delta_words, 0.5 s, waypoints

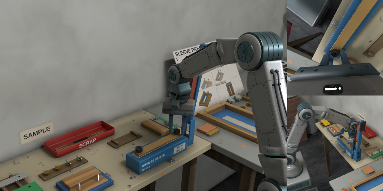R 142 647 1174, 0 100 0, -99 0 17, 33. Camera 727, 1 40 92, 100 -3 0

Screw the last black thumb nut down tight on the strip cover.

R right 0 ccw 9 close 33
